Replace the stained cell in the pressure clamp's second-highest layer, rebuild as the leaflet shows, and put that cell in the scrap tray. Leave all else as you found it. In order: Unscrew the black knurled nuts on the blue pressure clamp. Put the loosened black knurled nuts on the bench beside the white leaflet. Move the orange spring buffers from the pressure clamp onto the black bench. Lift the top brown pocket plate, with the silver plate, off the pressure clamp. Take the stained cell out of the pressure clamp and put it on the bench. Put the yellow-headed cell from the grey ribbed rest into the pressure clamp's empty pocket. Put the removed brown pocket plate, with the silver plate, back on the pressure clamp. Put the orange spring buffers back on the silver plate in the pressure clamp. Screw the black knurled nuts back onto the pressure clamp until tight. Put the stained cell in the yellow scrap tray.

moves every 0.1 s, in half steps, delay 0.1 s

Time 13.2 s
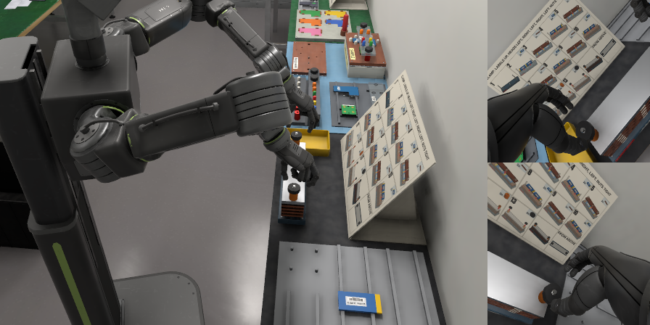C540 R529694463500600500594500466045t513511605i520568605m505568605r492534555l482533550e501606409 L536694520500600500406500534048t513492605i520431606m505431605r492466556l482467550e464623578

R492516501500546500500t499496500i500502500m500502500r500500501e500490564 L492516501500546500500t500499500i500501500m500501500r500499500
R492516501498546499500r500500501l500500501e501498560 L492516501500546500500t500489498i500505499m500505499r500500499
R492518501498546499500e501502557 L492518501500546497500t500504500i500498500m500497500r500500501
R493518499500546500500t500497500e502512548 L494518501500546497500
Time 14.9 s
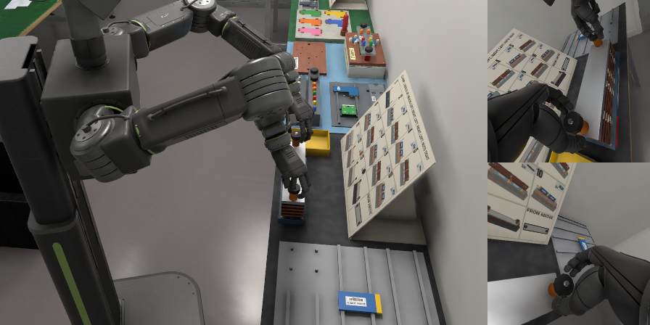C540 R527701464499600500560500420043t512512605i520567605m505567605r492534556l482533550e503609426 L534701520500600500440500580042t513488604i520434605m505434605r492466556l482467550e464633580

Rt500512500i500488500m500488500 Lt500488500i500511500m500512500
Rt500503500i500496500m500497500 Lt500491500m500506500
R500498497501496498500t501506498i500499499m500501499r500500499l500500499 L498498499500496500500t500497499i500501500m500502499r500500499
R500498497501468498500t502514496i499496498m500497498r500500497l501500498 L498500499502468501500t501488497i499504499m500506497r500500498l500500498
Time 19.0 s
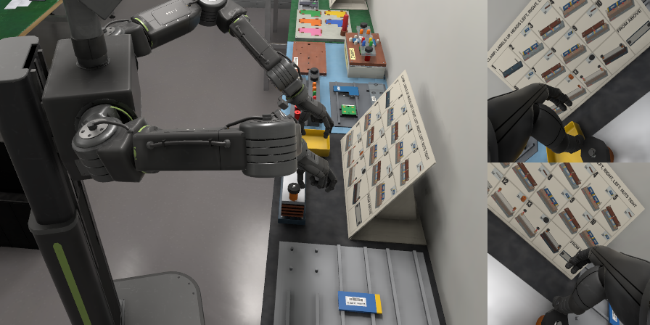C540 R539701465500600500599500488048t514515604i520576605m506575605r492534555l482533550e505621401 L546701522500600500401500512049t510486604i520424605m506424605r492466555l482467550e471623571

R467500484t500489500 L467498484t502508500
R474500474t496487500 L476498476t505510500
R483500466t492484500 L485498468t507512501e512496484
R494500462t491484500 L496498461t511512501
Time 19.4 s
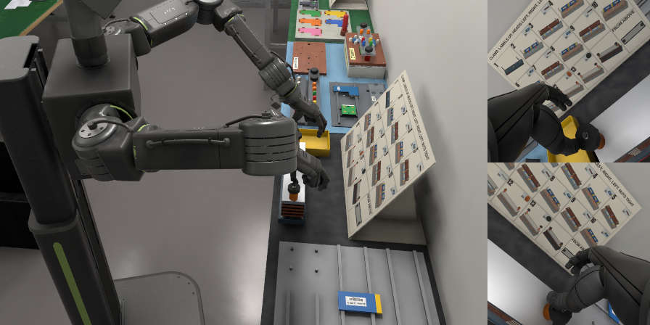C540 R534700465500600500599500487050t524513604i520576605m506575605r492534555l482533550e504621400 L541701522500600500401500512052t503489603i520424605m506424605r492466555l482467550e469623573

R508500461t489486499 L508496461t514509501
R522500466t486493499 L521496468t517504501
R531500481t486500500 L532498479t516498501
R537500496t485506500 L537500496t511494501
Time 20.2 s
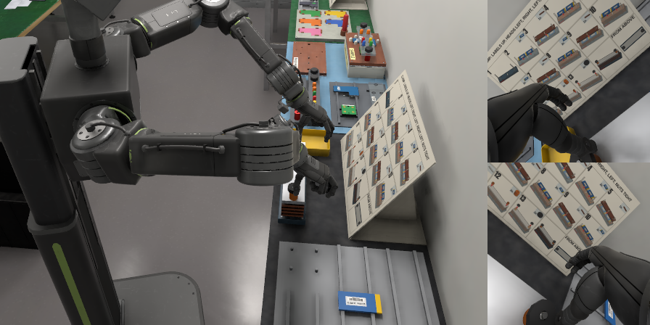C540 R539701460500600500599500488064t502499603i520576605m506575605r492534555l482533550e503621397 L546700517500600500401500513062t524499604i520424605m506424605r492466555l482467550e474624568

R483498530t509505502e507502526 L482498532t493499500
R474498526t513501502 L473500527t489503501
R467498519t516497502 L467500519t487507501
R461498510t518492502 L461500510t484513501
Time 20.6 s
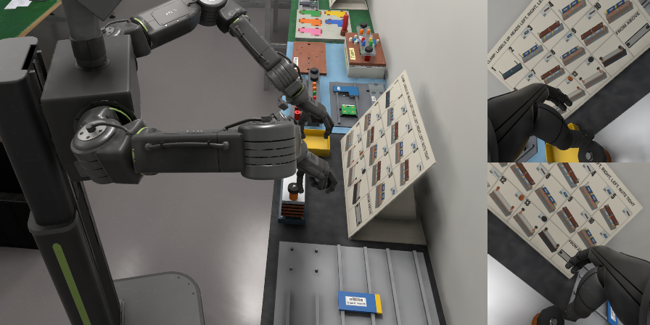C540 R539700463500600500599500488051t498512602i520576605m506575605r492534555l482533550e504621401 L546700520500600500401500512049t527486603i520424605m506424605r492466555l482467550e472623570

R461500497t519485502 L461502497t482519500
R466500485t520477502 L466502488t481527499
R473500479t518470501 L475502480t478533498
R483502476t515464500 L483502476t478539497e516498480
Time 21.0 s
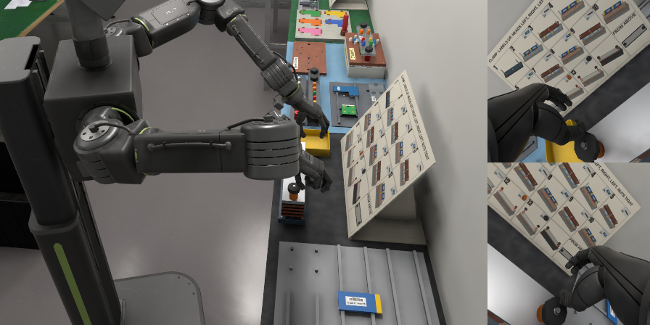C540 R536700463500600500599500488037t511527602i520576605m506575605r492534555l482533550e504620399 L543700520500600500401500512037t521473602i520424605m506424605r492466555l482467550e470623572

R495502478t510458498 L495504478t481544495
R504502485t505454496 L504504485t485548493
R509504495t500453494e500500497 L511504496t490547492
R512504504t496456493 L514504508t495543491
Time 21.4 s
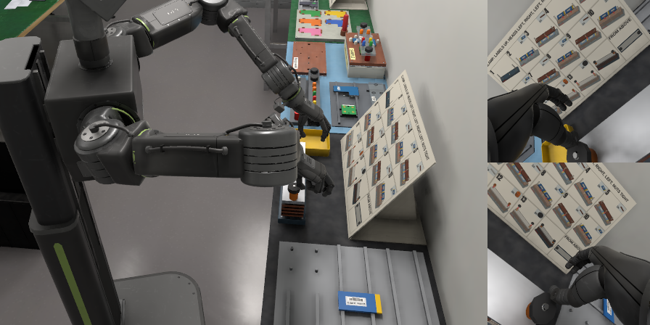C540 R537700459500600500599500487043t526520604i520576605m506575605r492534555l482533550e503620395 L544699516500600500401500512043t505480604i520424605m506424605r492466555l482467550e472622569

R509504517t493462492 L511504522t499538491
R503504528t493468492 L506502531t501533492
R493504535t493473493 L496502537t501528492
R483502537t495478494 L484502539t499524493
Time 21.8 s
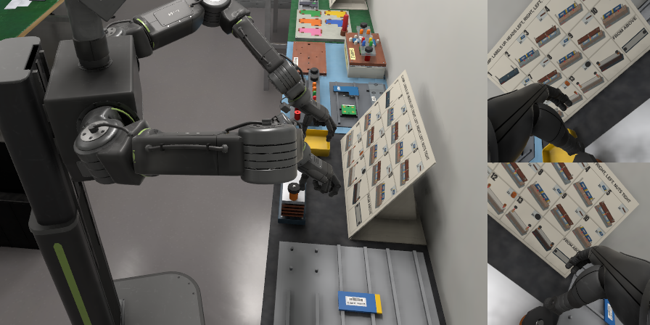C540 R541700460500600500599500487058t520505606i520576605m506575605r492534555l482533550e503620397 L548700517500600500401500512058t509494606i520424605m506424605r492466555l482467550e473623568

R471502533t499482495 L474502536t496521493
R463502527t502483495 L463504530t493519494
R456502516t504484496 L455504518t491519495
R453502504t503481496 L452504505t492520496
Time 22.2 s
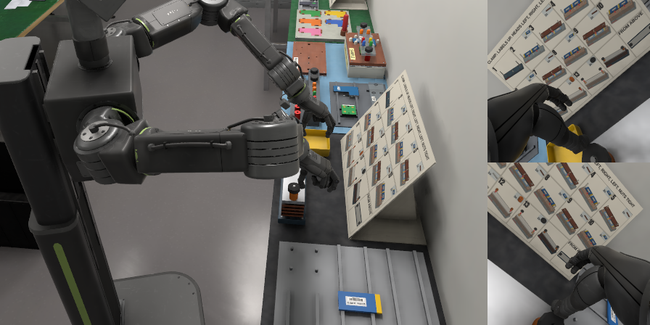C540 R540700464500600500599500488052t513511605i520576605m506575605r492534555l482533550e504620401 L547700521500600500401500512052t516488605i520424605m506424605r492466555l482467550e471623571

R460500486 L458500485t502513497
R476500473t496498500 L476498473t503499500
R493502467t496507503 L493502467t504492503
R505502468t497509503e493496477 L505502468t504491503e519496477
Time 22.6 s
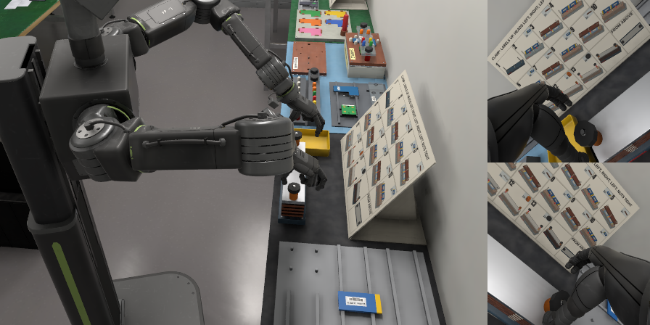C540 R533700464501600500599499488070t516493601i520576605m506575605r492534555l482533550e504621400 L540700521500600500401500512070t509506601i520424605m506424605r492466555l482467550e469623573

R514500473t498508502e493494479 L514500473
R520500478t497509501 L520498478t503491502
R531500487t497511501 L531498487t503490501
R537502499t499511501 L535500498t501489501
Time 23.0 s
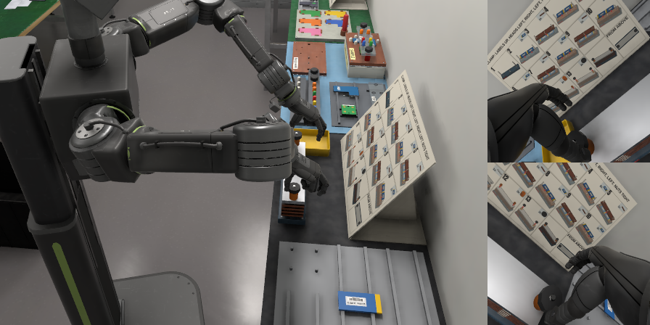C540 R534700460500600500599500488067t513496604i520576605m506575605r492534555l482533550e503620396 L541700517500600500401500512067t513504604i520424605m506424605r492466555l482467550e472623570

R534500512t502511501 L533500513t499487501
R523500526t505510501 L523502526t496488501
R508498535t506508501 L510500536t494492500
R494498536t507504500 L496500537t492496500
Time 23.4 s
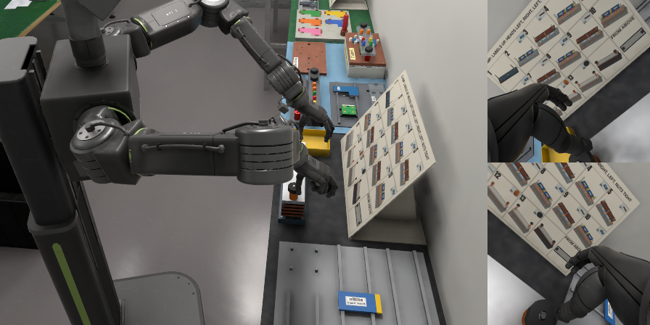C540 R539700460500600500599500488058t508506604i520576605m506575605r492534555l482533550e503621397 L546700516500600500401500512057t519493605i520424605m506424605r492466555l482467550e474623567

R482498532t507500500 L482498532t493501499
R473498524t507495500 L473498524t495505499
R466498514t505491501 L464500512t496509499
R463500501t503488501e500496503 L463500501t498512500
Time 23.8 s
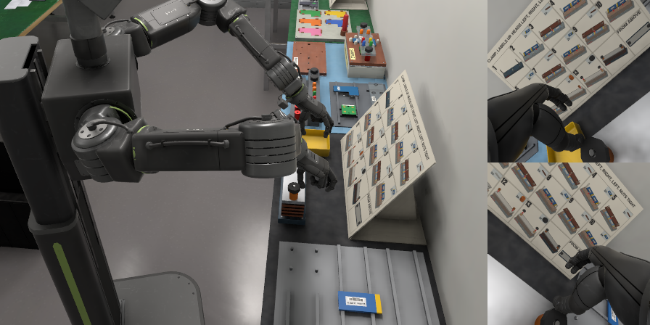C540 R539700465500600500599500488048t514515604i520576605m506575605r492534555l482533550e505621401 L546700522500600500401500512048t511485604i520424605m506424605r492466555l482467550e471623571

R464500487t499486500 L464500487t500514500
R466500478t495485499 L468498477t503514500
R467500481t492486499 L468498479t506512500
R468500485t490490499 L470498483t508508500
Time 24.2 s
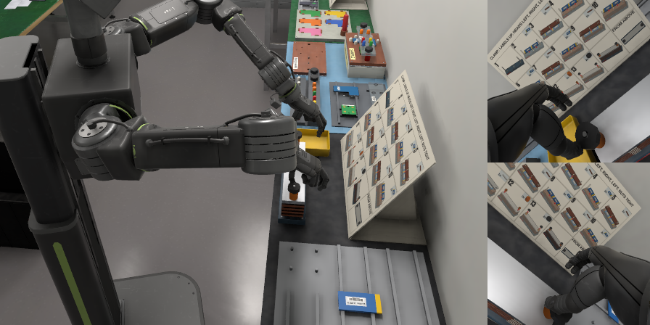C540 R534700465500600500599500488058t522506605i520576605m506575605r492534555l482533550e504620400 L541700522500600500401500512059t505496604i520424605m506424605r492466555l482467550e469623573

R478500493t490495499 L478498493t506502500
Rt497503500 Lt502496501
Rt500506501 Lt500495501
Lt499495501
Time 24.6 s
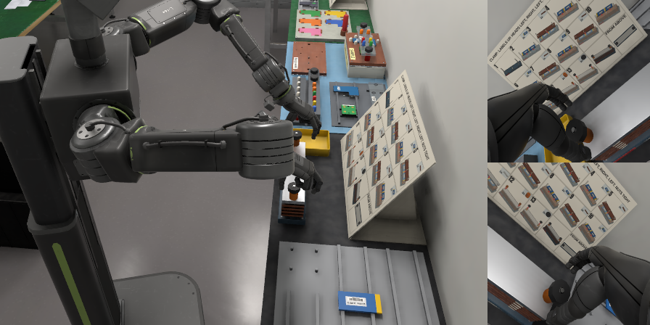C540 R530700463500600500599500488067t511497604i520576605m506575605r492534555l482533550e504620399 L537700520500600500401500513065t513502604i520424605m506424605r492466555l482467550e468623574

hold
hold
Rt500501500
hold
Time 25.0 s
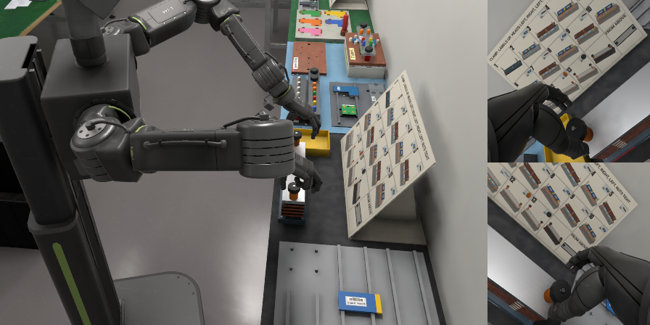C540 R530700463500600500599500488061t512502605i520576605m506575605r492534555l482533550e504620399 L537700520500600500401500512061t512497605i520424605m506424605r492466555l482467550e468623574

R499500502
hold
hold
R497498500
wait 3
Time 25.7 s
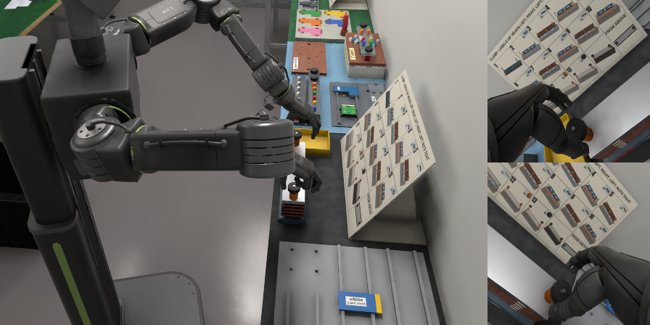C540 R530700463500600500599500488060t512503605i520576605m506575605r492534555l482533550e504620399 L537700520500600500401500512061t512497605i520424605m506424605r492466555l482467550e468623574

R512500489 L512500489e515494481
R526500477 L523500478e525494469
R534500471 L532498472e530496463
R535498472 L534498473e527500466
R535498485t499506500 L535498485e523508475
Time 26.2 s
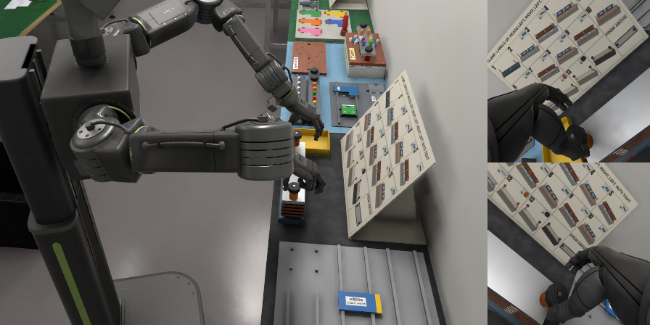C540 R533700461500600500599500488065t513498604i520576605m506575605r492534555l482533550e503621397 L540700518500600500401500512064t512501604i520424605m506424605r492466555l482467550e471623571

R537498496t500509501 L537498496t501492500e516504480
R532498511t502510501 L534498512t499489501
R525498523t506510501 L526500526t496488500
R512498533t508510501e509500533 L512500536t494490500
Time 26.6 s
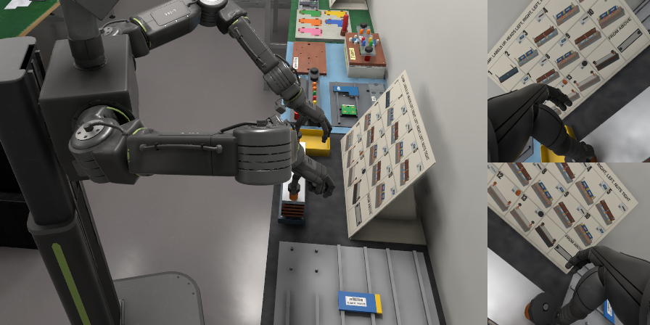C540 R538700459500600500599500488065t506499604i520576605m506575605r492534555l482533550e503621396 L545700515500600500401500512064t518501604i520424605m506424605r492466555l482467550e474623567

R500498538t510507501 L499500540t491494500
R484498536t510501501 L484500536t491499500
R472500529t509496500 L472500529t491503500
R465500515t507492500 L465500515t493507500
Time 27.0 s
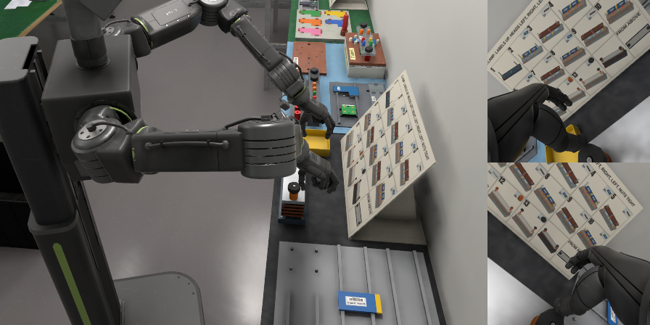C540 R540700464500600500599500488050t512513604i520576605m506575605r492534555l482533550e504620400 L547700520500600500401500512050t514487604i520424605m506424605r492466555l482467550e472623569

R462500503t504490500 L462500503t496511500
R466500488t500488500 L466500488t500513500
R472500478t496488500 L472500478t503513500
R482500468t494490499 L482500468t506511499
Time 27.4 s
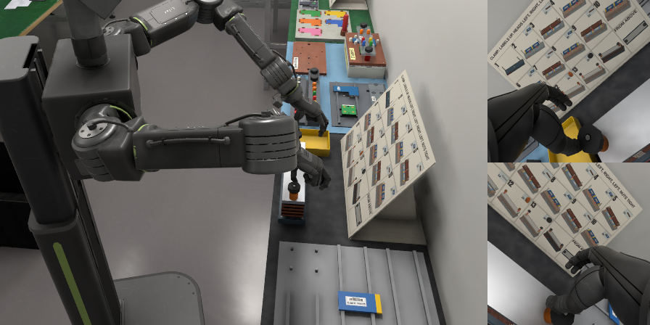C540 R535700466500600500599500488055t521509605i520576605m506575605r492534555l482533550e505620401 L542700522500600500401500512055t505492604i520424605m506424605r492466555l482467550e469623573

R496500463t492492499 L493498464t509507500
R507500465t491496499e492494475 L507498465t510503500
R521500471t489500500 L521498471t510499501
R529500483t489504500 L529498483t509496501
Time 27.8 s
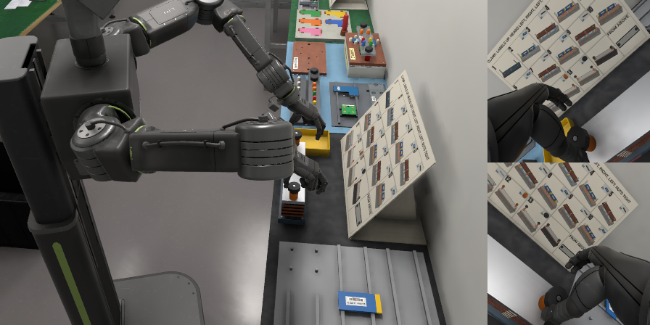C540 R533700462500600500599500488068t519495604i520576605m506575605r492534555l482533550e503620397 L540700518500600500401500513068t508504603i520424605m506424605r492466555l482467550e471623571

R535500495t491507500 L535500495t505493501
R534500509t496509500 L531500509t501492500e511500486
R525498523t501509501 L525500523t498491500e504498495
R511498532t505507501 L512500533t495492500e496496505
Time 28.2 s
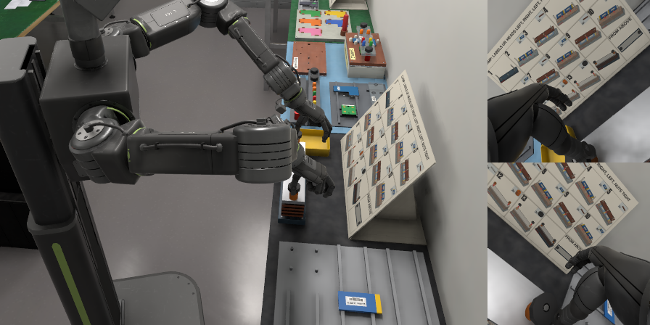C540 R538700459500600500599500488065t505499603i520576605m506575605r492534555l482533550e503620397 L545700516500600500401500513066t520503604i520424605m506424605r492466555l482467550e474624568

R500498536t508505501 L498500537t493494500
R485498534t511503501 L484500536t491497501
R473500530t513498501 L473502530t489501501
R464500520t513493501 L465502521t487506500
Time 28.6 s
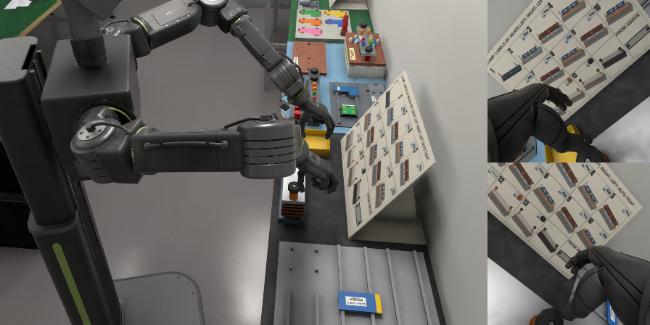C540 R540700463500600500599500488052t504511603i520576605m506575605r492534555l482533550e504620400 L547700520500600500401500512052t521489604i520424605m506424605r492466555l482467550e473623569

R459500506t511488501 L460504509t487512500
R461502492t506483501 L461502494t491518499
R469500478t500484500 L466500478t498520499
R485500468t497490499 L482498468t502516499
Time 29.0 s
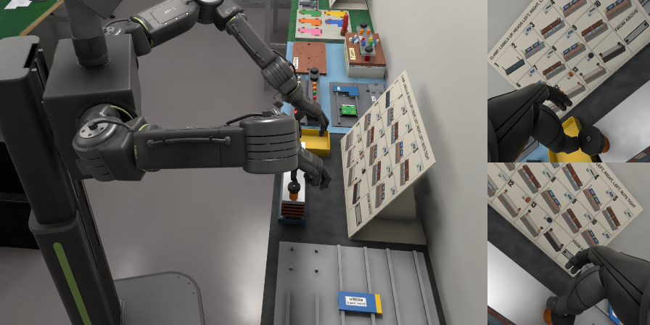C540 R535700466500600500599500488057t521506605i520576605m506575605r492534555l482533550e505620401 L542700523500600500401500512053t505489604i520424605m506424605r492466555l482467550e469623573

R498500465t495497500 L496500463t505510500
R512500469t494503500e493498477 L512500469t506500501
R522500476t494506501e494492482 L522500476t507495501
R528498487t496509501 L527500486t506492501
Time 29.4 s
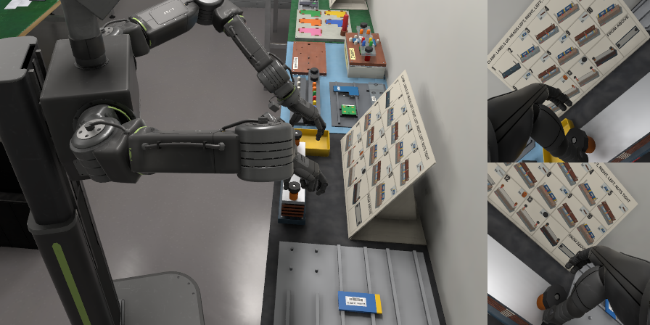C540 R533700461500600500599500488068t516495604i520576605m506575605r492534555l482533550e503620397 L541700518500600500401500512070t508506603i520424605m506424605r492466555l482467550e471623571

R534498499t499510501 L532500498t505489501
R531500512t503511501 L531500512t501489501
R524500524 L526500526t497490500e504498495
R509500533t506504500 L511500534t495492500
